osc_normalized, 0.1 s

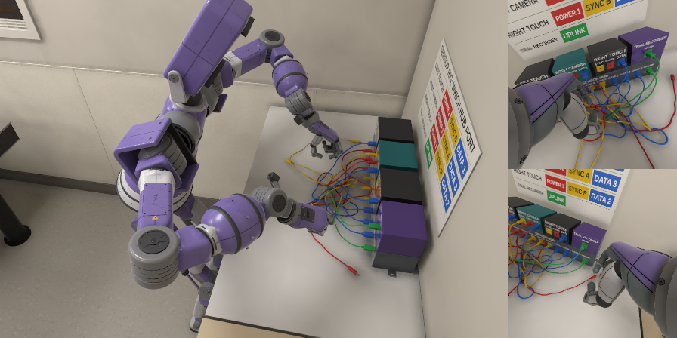R 447 -179 193, 2 34 -94, 100 6 5, 12, tips 17 28 107, 17 66 108, 7 43 74, -10 40 66. L 463 149 147, 3 -31 -95, -99 -10 0, 10, tips 17 -29 106, 17 -65 108, 6 -43 74, -10 -40 66. Base. Camera 446 -852 1041, -17 70 -69, 98 20 -3

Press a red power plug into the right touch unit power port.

[0.000, 0.000, 0.000, 0.000, 0.000, 0.000, 0.75, 0.000, 0.000, 0.000, 0.000, 0.000, 0.000, 0.000, 0.000, 0.000, 0.000, 0.000, 0.000, -0.054, -0.048, -0.009, -0.003, 0.000, -0.181, 0.79, 0.000, 0.000, 0.000, 0.000, 0.000, 0.000, 0.000, 0.000, 0.000, 0.000, 0.000, 0.000, 0.000, 0.000, 0.000]
